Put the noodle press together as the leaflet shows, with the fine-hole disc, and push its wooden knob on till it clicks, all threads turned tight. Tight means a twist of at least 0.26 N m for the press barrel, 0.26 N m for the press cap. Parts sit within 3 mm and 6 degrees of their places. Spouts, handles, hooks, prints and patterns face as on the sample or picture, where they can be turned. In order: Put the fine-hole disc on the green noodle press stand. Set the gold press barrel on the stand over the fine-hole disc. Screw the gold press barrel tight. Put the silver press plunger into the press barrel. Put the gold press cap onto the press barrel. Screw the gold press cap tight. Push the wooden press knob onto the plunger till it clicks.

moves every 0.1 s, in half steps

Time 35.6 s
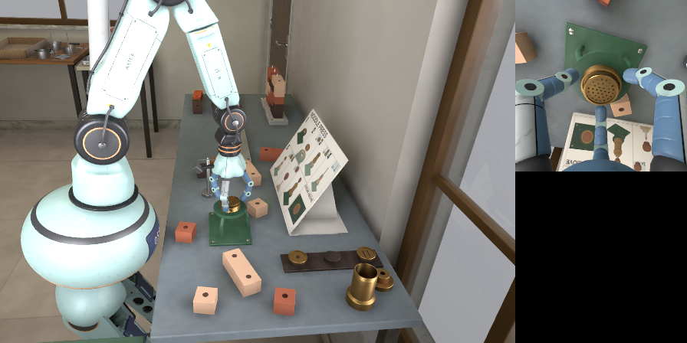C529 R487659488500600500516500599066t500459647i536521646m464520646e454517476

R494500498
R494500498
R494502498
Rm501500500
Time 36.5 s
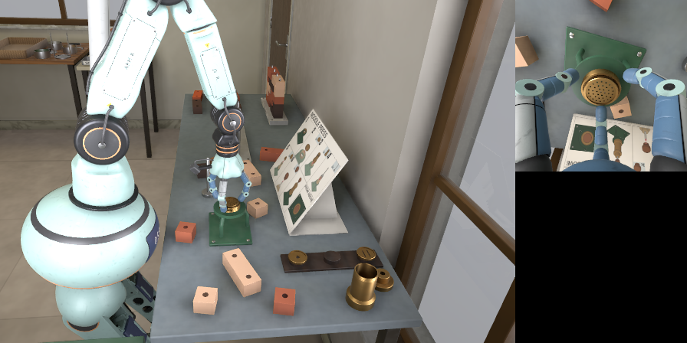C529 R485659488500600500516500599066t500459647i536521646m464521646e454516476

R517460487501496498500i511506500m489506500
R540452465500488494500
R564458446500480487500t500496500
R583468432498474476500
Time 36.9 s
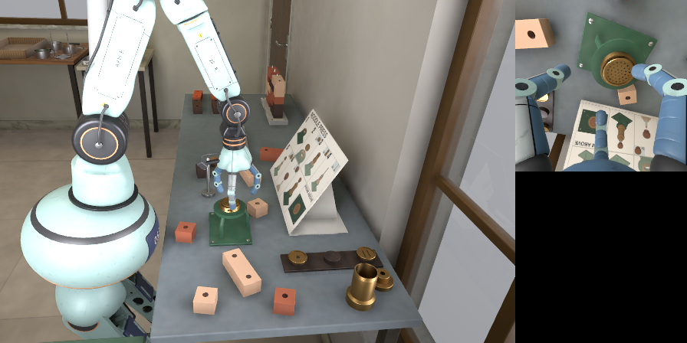C529 R494650481505600501508498600089t500448647i546526647m454526647e447513471

R592480426497472467500
R592490425492472468500
R596494421488472474500
R598496422486472485500
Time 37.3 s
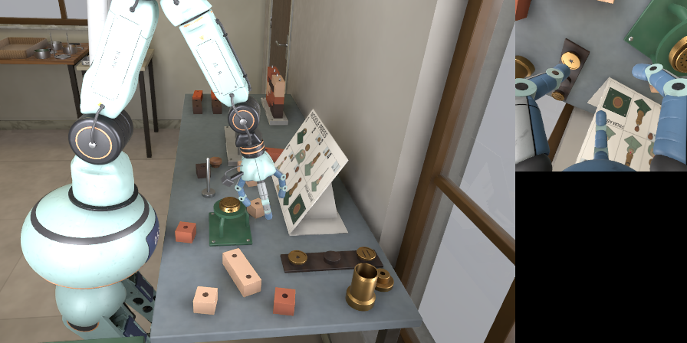C529 R515647465526597500486504599090t500447647i546526646m454527646e450514466

R600496421486472493500
R598498420485474495500
R598498420485474495500
R598498422485474501500
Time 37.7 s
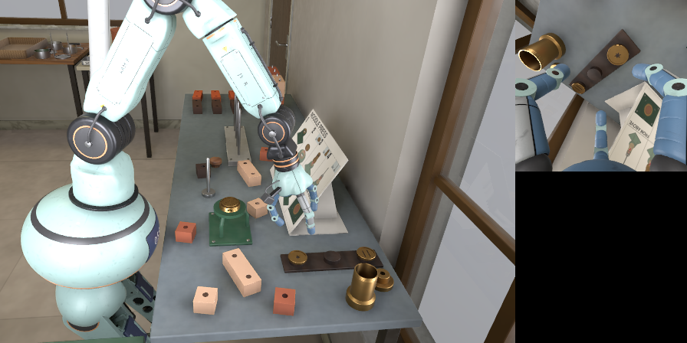C529 R536646447530595496466514593090t500447647i546526646m454527646e462520460

R599498423488474509500
R602502422492472523500
R601508423497472533500
R594520427501474534500
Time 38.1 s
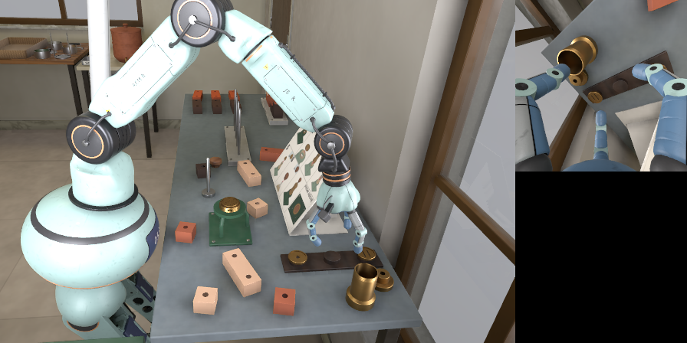C529 R558647430515599497445511583090t500447647i546526646m454527646e479535451

R579530439505478529500
R553536459502482518500
R526534481500488506500
R508518494499494502500
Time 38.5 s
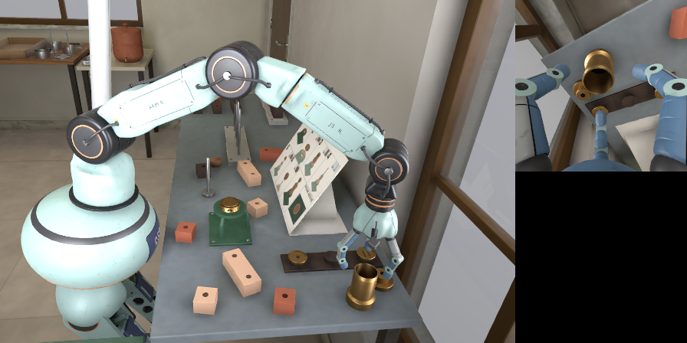C529 R569654421500600500433500574090t500447647i546526646m454527646e493555444

hold
hold
hold
hold
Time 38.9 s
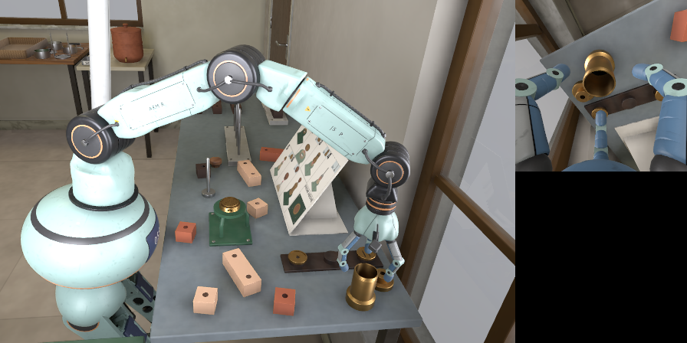C529 R569655421499600500432500574090t500447647i546526646m454527646e493556444

R506514508t500506500i495497500m505497500
R511530512t500512500i489494500m511494500
R507544509t500512500
R502552505t500512500i489494500m510494500
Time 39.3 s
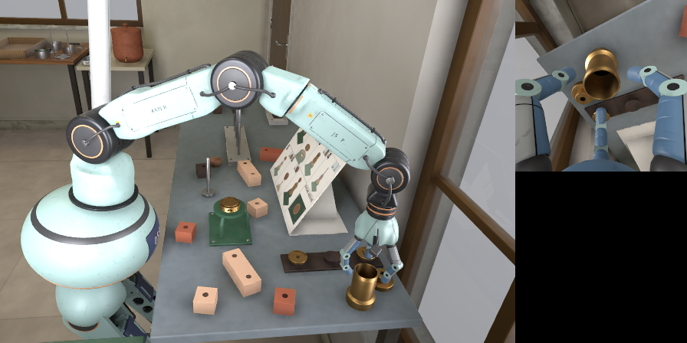C529 R571661422500600500433500574071t500457647i538522647m462522647e495560444

R499548502t500512500i490494500m510494500
R500536500t500511500i490494500m510494500
R500518500t500506500i496498500m504498500
R500506500t500500499i500501500m504498500
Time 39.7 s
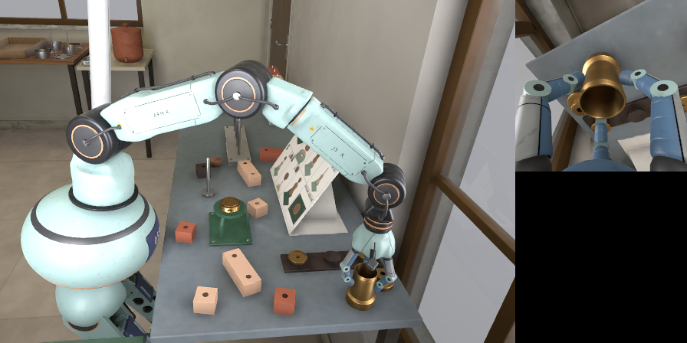C529 R571668423500600500433500574051t500468647i530517647m471517647e497564444

Rt500513495i484491494m515491494
Rt500526489i469482484m530482484
Rt500535482i459476472m540477473
Rt500534483i460476473
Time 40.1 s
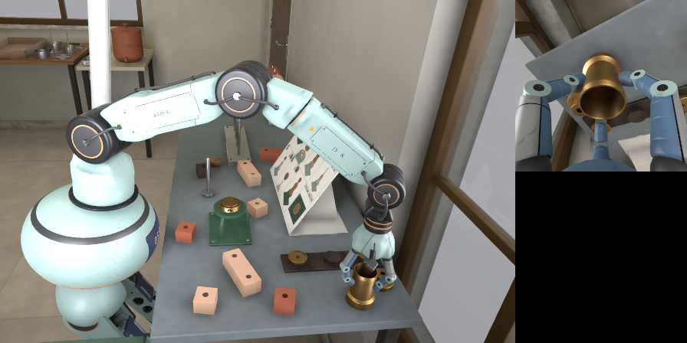C529 R571669423500600500433500574047t500470646i528517646m472516646e497564444

hold
hold
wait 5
R494480506500498500500
R483460513500494500500
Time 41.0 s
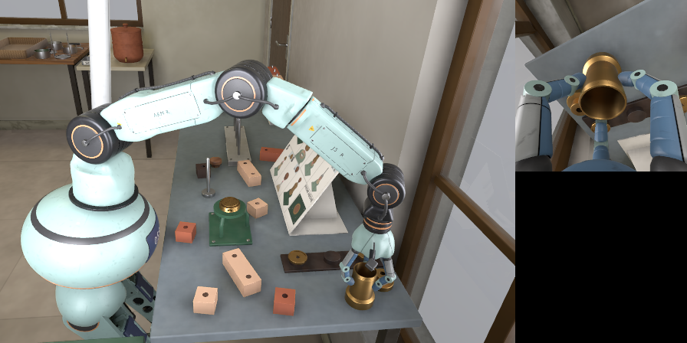C529 R570667423500600500432500574047t500470646i528517646m473516646e497563444

R459446532500484500500
R436444549500478500500
R420448563500474500500
R411454570502470501500
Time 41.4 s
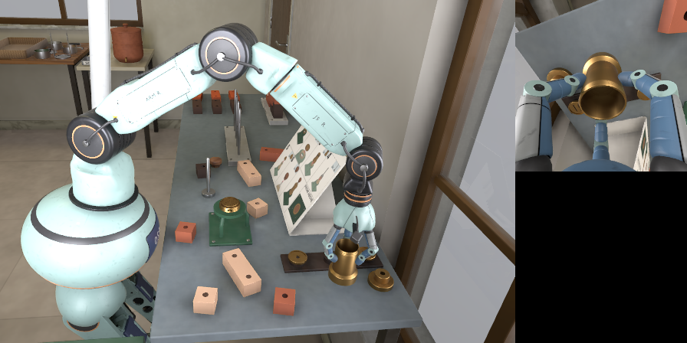C529 R558656433501600500422501562047t500470646i528517646m473516646e487544450

R408462574501470503500
R406466575499470502500
R406468573499470502500
R406468573501470503500
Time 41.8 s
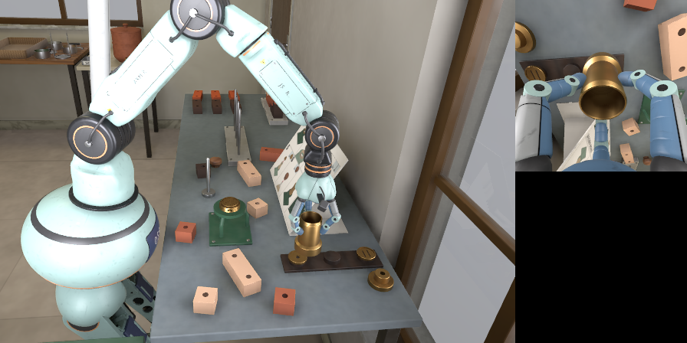C529 R537649449501600499410501543047t500470646i528517646m473516646e472528459

R408468575502470501500
R408468575502468501500
R406468575501468503500
R406470575501470503500
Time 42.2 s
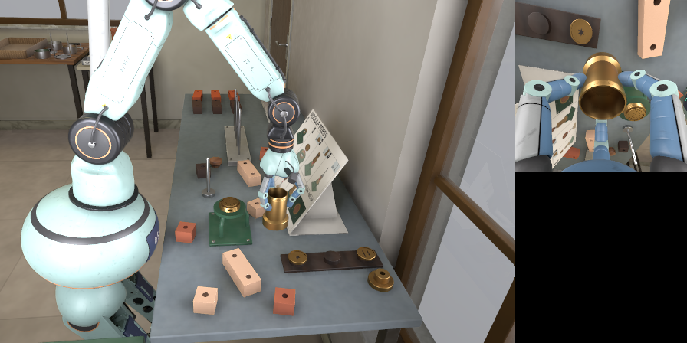C529 R517642465501600500402501521047t500470646i528517646m473516646e456517466

R406470575501470503500
R408470574501470503500
R414470569499472502500
R423474562499476502500
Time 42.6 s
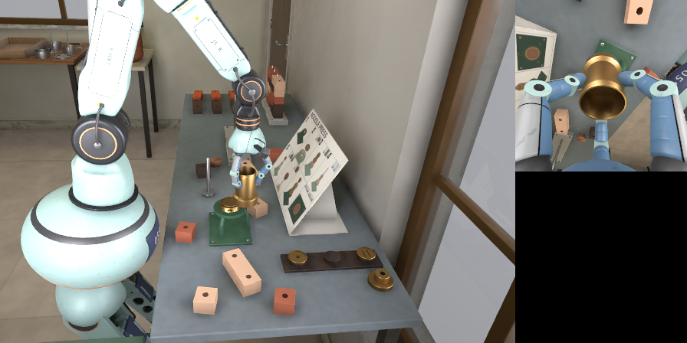C529 R497636481501600499400501499047t500470646i528517646m473516646e438510469

R443480548502482501500
R463486532502488501500
R484492516501494503500
R496496505
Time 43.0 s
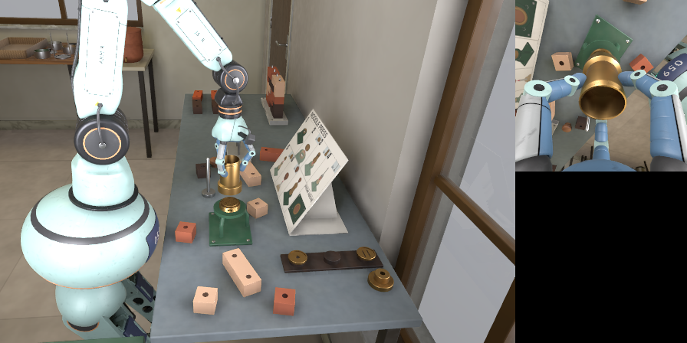C529 R487633488501600499401501489047t500470646i528517646m473516646e429508468

hold
hold
R499512502
R501526503t500532484i460477473m540478473
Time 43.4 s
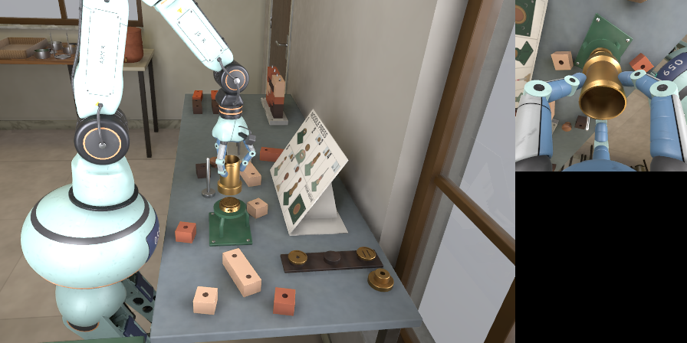C529 R487634489500600500401500489047t500470646i528517646m473516646e431508469

R503538503
R503542503
R500536500
R500526500
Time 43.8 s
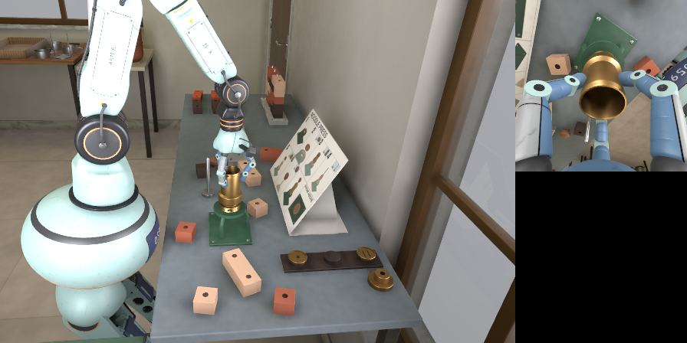C529 R488643489500600500401500489047t500470646i528517646m473516646e439510471

R500518500
R500514500
R500512500
R500508500
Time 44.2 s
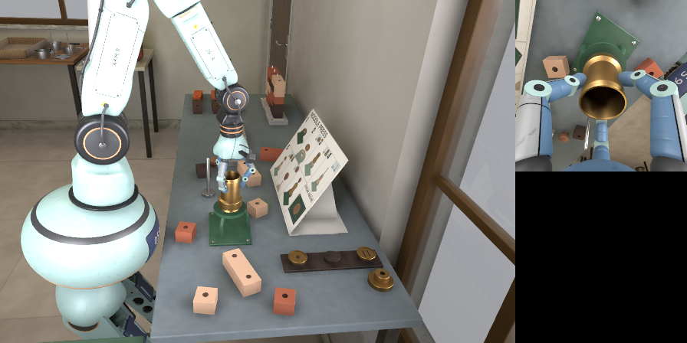C529 R488646489500600500401500489047t500470646i528517646m473517646e442511472

R500506500
hold
hold
R499502502500546500500
